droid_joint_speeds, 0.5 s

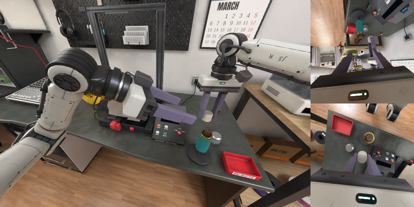R joints 108 20 -94 68 -75 99 -141, 542 -119 913, -1 0 -100, -16 99 0, 39. L joints 62 34 -31 132 76 -79 19, 411 -1 1020, 40 -78 -48, 89 45 0, 80. Torso joints 211. Base. Camera 157 20 1200, 81 19 -55, 22 -97 0

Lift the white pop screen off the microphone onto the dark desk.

[-0.39, -0.21, -0.12, -0.51, -0.21, -0.32, -0.25, 0.73, 0.00, 0.00, 0.00, 0.00, 0.00, 0.00, 0.00, 0.37, 0.000, 0.000, 0.000, 0.000]
